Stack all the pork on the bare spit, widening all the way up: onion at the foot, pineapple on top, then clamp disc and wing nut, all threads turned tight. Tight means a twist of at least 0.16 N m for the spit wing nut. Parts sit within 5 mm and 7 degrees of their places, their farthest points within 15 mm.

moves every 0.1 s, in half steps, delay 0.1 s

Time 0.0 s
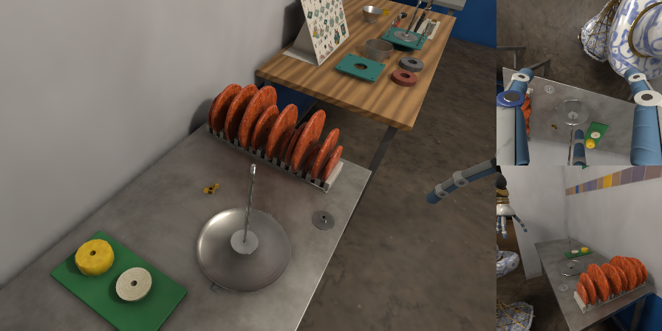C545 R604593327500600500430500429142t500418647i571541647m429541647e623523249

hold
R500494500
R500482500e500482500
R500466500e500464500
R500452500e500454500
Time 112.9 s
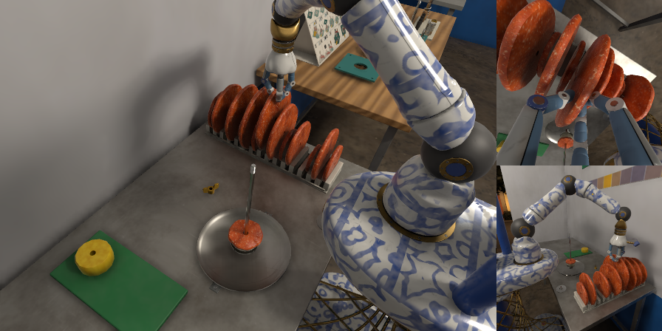C545 R535633460504600497583495444005t500484646i506506644m495506644e544534389

hold
R500500498
R502502498
R505506497502500502500
R509506494503500505500
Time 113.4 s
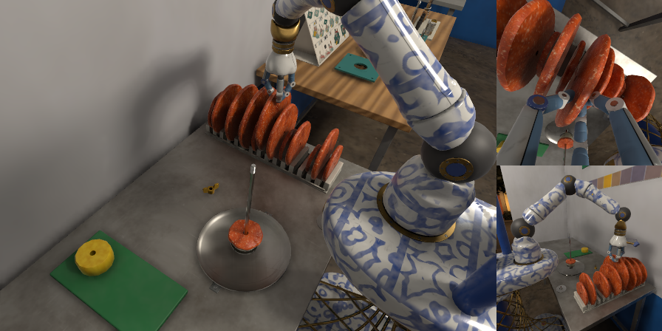C545 R535633460504600497583495444005t500484646i506506644m495506644e544534390

R512504492503500507500
R509502496503500505500
R504500499
hold
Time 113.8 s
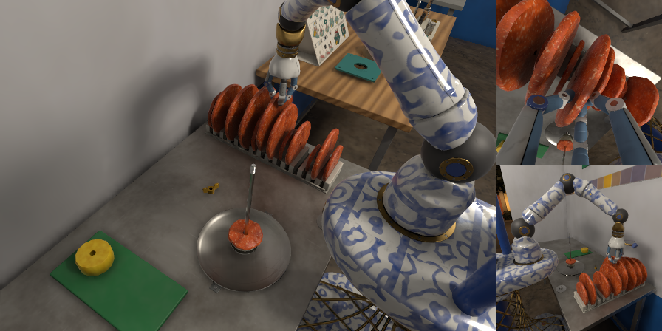C545 R537635459500600500583499444005t500485646i506506644m495506644e545532389

R500496498
hold
Rt500528482i475483476m527482474
R500502500t500532478i471481471m530480469
R500510500i471480470m531479468
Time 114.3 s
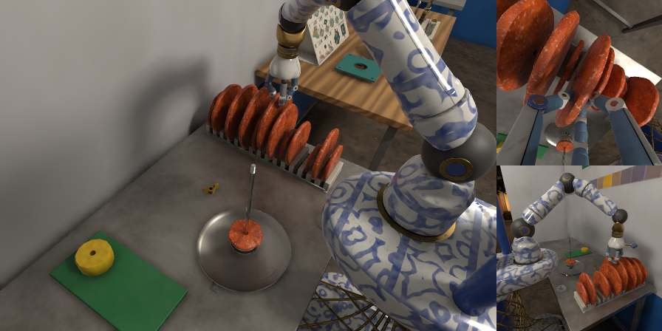C545 R537635459501600500583499444005t500485646i505506644m495506644e545532389

R500518500
R500524500t500525485i476484479m525483478
R500518498t500509496i491494494m509494494
R502508500502500502500t500499500i501500500m499500500
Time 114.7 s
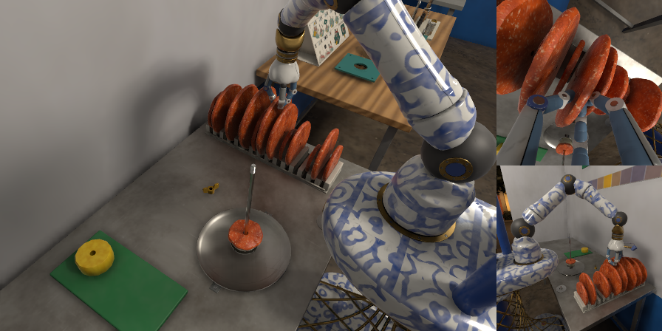C545 R537639459501600500583499444005t500485646i505506644m495506644e544533390

R502500500t500499500i501501500m499501500
R502502500500500500500t500499500i501501500m499501500
Rt500499499i502501499m499501499
Rt500495499i506502500m494503500
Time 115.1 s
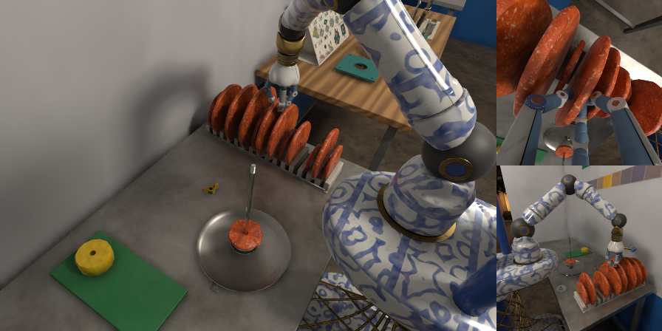C545 R537640459500600500583500444010t500482647i507508644m493508645e544534390

Rt500494500i510503502m490503501
R500498500t500495500i511503503m490503502
Rt500499500
Rt500502500i504501501
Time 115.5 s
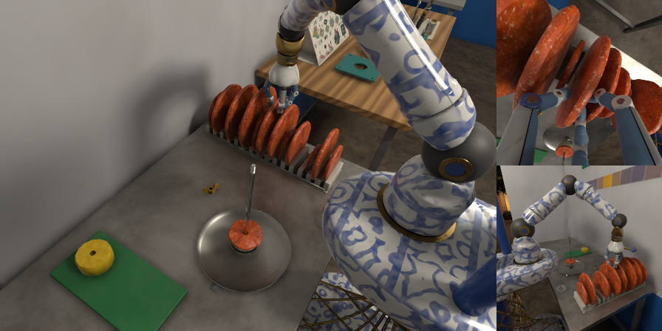C545 R537640459500600500583500444024t500476647i515510645m485510646e544534390

Rt500502500m498500500
hold
Rm499500500
hold
R500496500
R500490500
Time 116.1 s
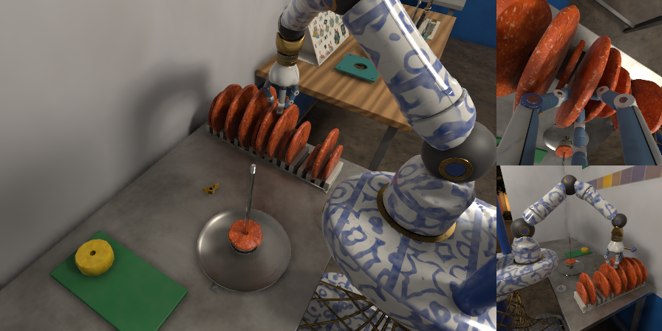C545 R537640459500600500583500444028t500478646i519511646m481511646e544534390

R500480500
R500468500
R502452498
R507438495
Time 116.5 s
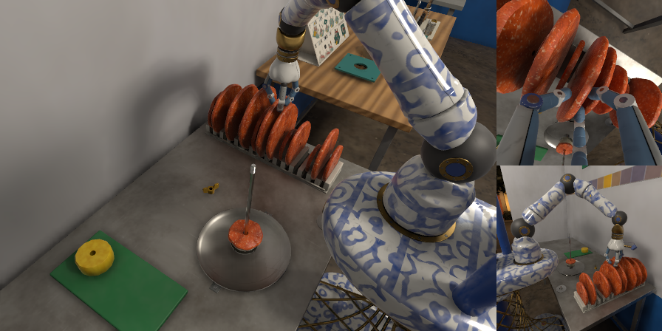C545 R537636459500600500583500444028t500478646i519511646m481511646e545532389

R518432489498500498500t500502499i498499499m502499499
R532434480497500495500t500505498i494496497m506496497e518470471
R551452467495500493500t500501500i498499500m501499500
R568476454494500491500t500504499i495497498m505497498
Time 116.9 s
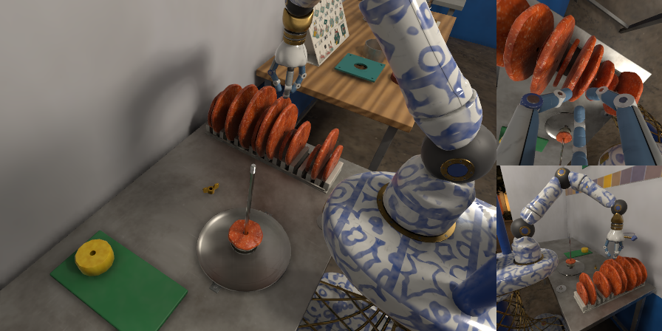C545 R541623457501600500583499444024t500480646i517510645m483510645e549525384

R578502448494500489500t500507497i491495496m508495496
R582528445492498488500t500498501i503502501m497501501
R578546446492498490500i505503503m495503503
R570556455494500491500
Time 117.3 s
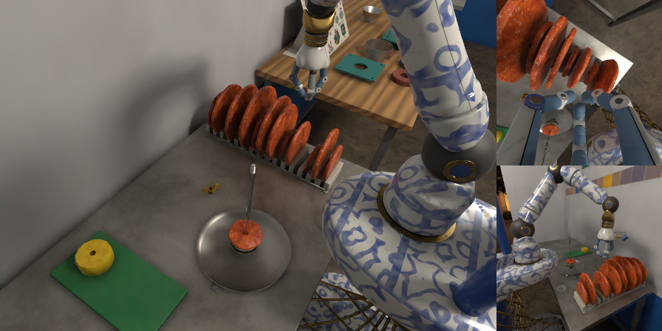C545 R556623446507600496583491445011t500485644i511506643m489506643e554519378

R558556466494500491500
R539548479496500491500
R523534488
R509520496498500498500
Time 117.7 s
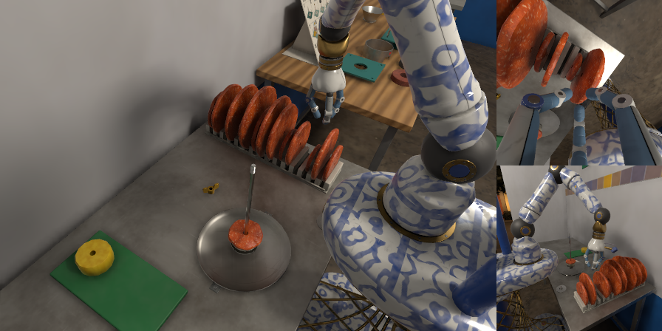C545 R568634438513599491582484446025t500479647i518510647m482510647e553521380

R502508498
hold
R500500500
hold
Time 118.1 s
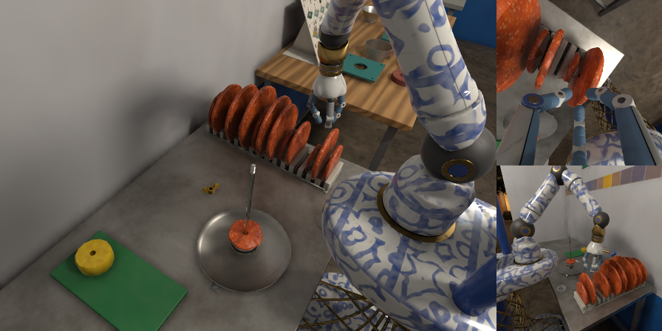C545 R569636437514599491582483446025t500479647i518510647m482510647e552522382

hold
hold
R500504500
R500512500
R500526500
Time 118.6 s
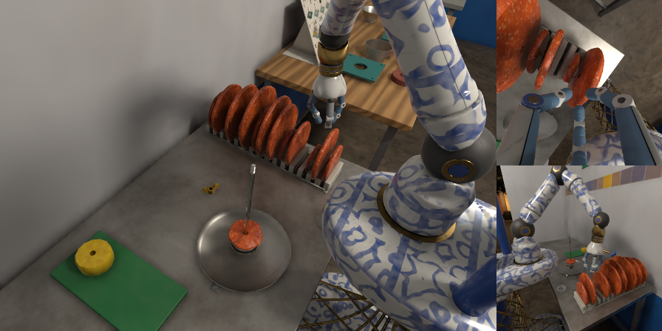C545 R569637438514599491582483446025t500479647i518510647m482510647e552522382

R502536500
R502546500
R500552498
R500554500500500500500
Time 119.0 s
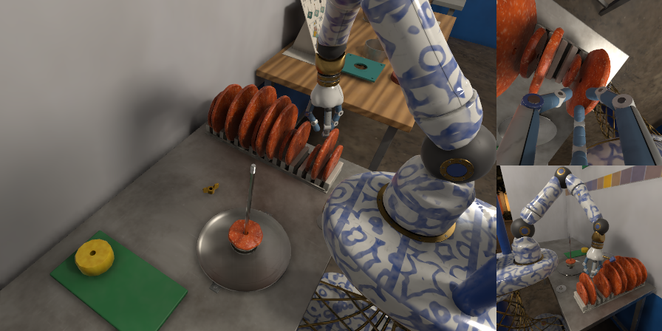C545 R569645438515598491582483446025t500479647i518510647m482510647e550526386

R500552500
R500554500
R500552500
R500550500
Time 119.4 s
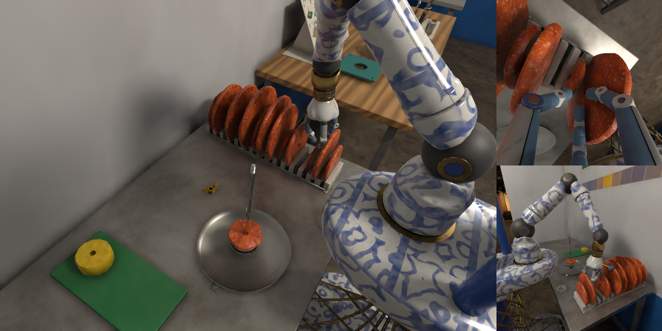C545 R570656438515598490582482446025t500479646i518510647m482510647e547532392

R500546500
R500536498
R500526500i500502500m500502500
R500516500t500497501
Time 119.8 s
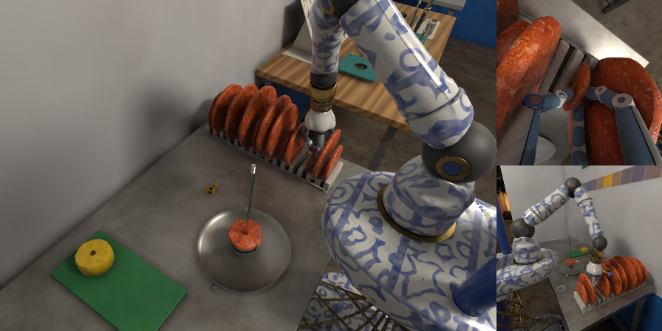C545 R570665438515598491582482446024t500481646i518509647m482509647e545538397

Ri500503500
Rt500496501m500503500
hold
Rt500505500i495499500m504499500
hold
Rt500505500m504499500
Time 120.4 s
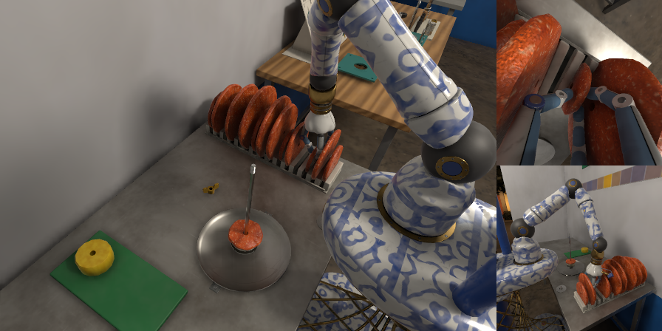C545 R570666438515598491582483446023t500481647i518509647m482509646e545539398

Rt500499500i495497500m505498500
Ri495497500m505497500
Ri495497499
Ri494496499m506497499
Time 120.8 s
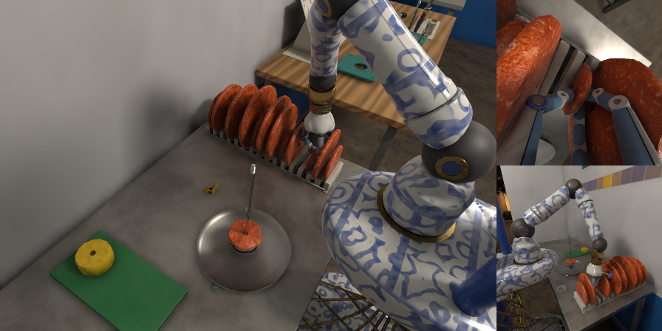C545 R569666438515598491582482446017t500482647i513508647m486508647e545539398

Ri494496499m506497499
Rm506496499
Rt500501499i494496499m505496499
Ri497497499m505496499
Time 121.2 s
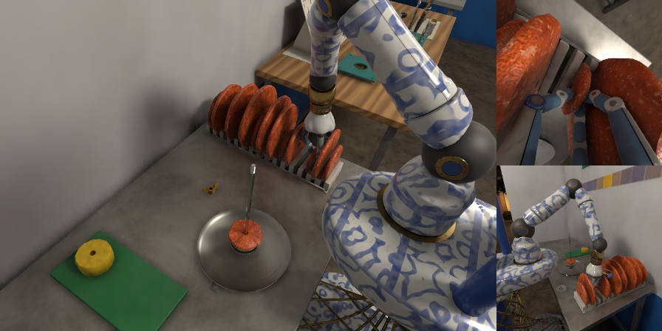C545 R570666438515598491582482446011t500481647i509506648m491506647e545539398

Rt500509496i490493494m509494494
Rt500517492i482488486m518489486
Rt500523488i475484479m524485479
Ri476485480m523485481
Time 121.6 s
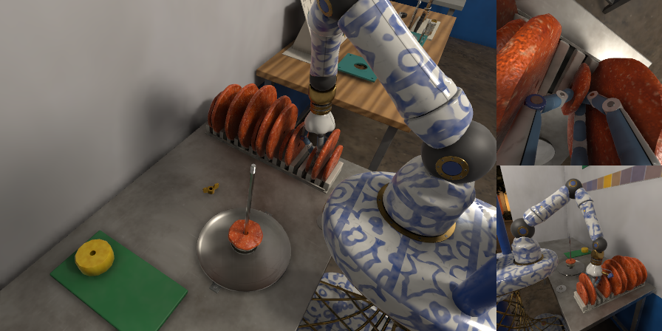C545 R570666438515598491582483446006t500482647i506504647m494505646e545539398

hold
Rm522486482
hold
hold
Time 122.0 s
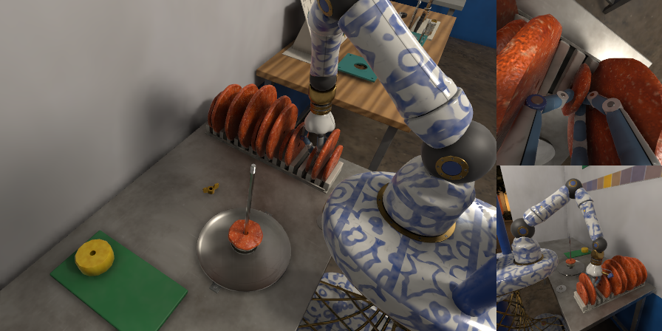C545 R569666438514599491582483446005t500483646i506505646m495505646e545539398

hold
hold
hold
R500494500
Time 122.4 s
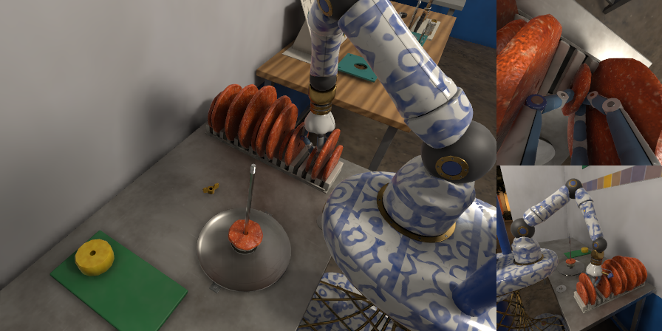C545 R570666438514599491582483446005t500483646i506505646m495505646e545539398

R500488500
R500476500
R500464500
R500450500
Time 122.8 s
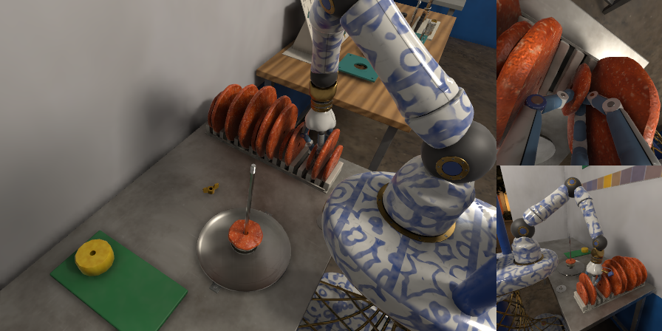C545 R569663438515599491582483446005t500483646i506505646m495505646e546537396

R498440498
R494426491
R489414482
R481400470
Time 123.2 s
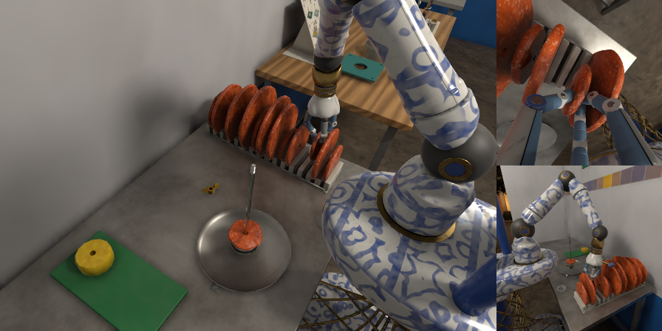C545 R569649436514599491582483446005t500483646i505504646m495504646e548530389

R473392460
R470392455496496499500
R472400458494488501500
R476418465489478502500
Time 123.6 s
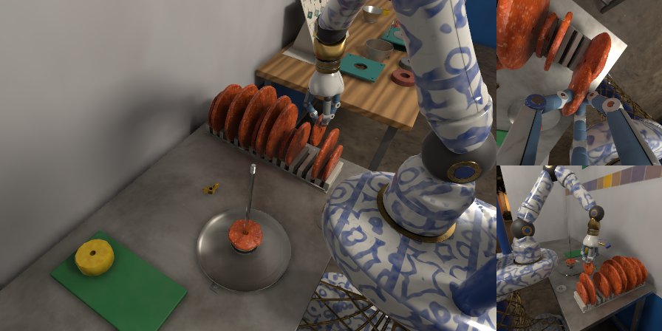C545 R563628428514599490584483448005t500483646i505504646m495504646e555517372

R479434473483468503500
R479450482478460506500
R478460486476454508500
R482466486476452509500
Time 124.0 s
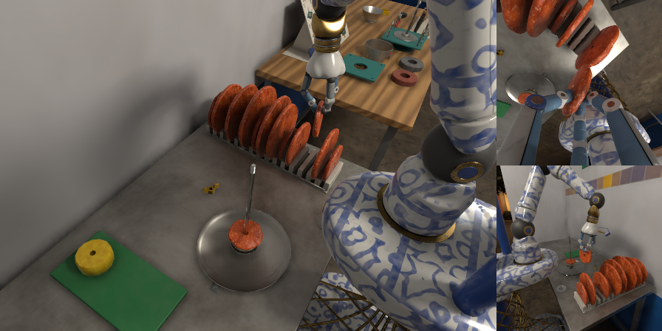C545 R558615423513598482594482472005t500483646i505504646m495504646e564511366

R482466486475452511500
R480468486475454515500
R481470484475454515500
R481472484474454517500
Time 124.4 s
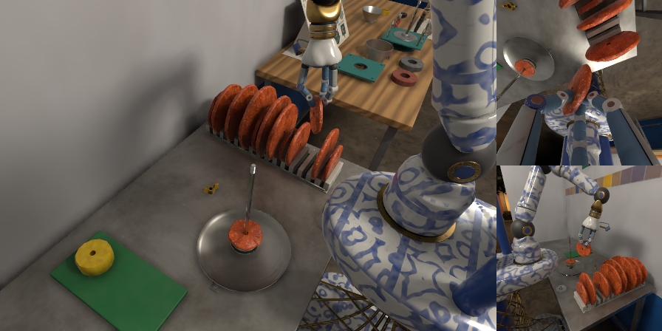C545 R555608419513595470599489509005t500483646i505504646m495504646e567510369

R481472484476454520500
R479474482475456522500
R478472479475456522500
R474472477477458522500
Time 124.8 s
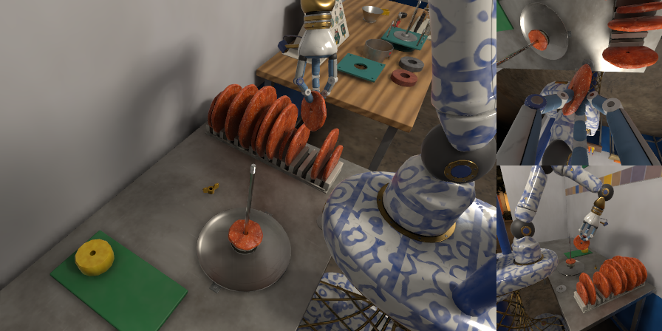C545 R550602415512590458591507541005t500483646i505504646m495504646e567510372

R472472476477458524500
R474472475479460526500
R474476475478460530500
R474478477478460530500
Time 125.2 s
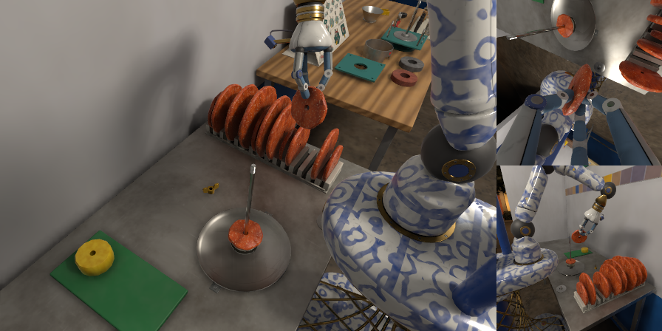C545 R544596410510585449571530564005t500483646i505504646m495504646e567511373

R476482479478460530500
R476484479477460534500
R478486477477462536500
R480486480479464537500
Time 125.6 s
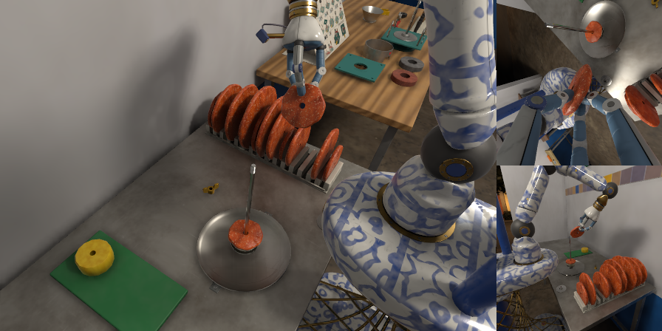C545 R539592405507578438540554574005t500483646i505504646m495504646e567512376

R478488479481464537500
R478490477481466537500
R478490477480466539500
R480490478480468541500
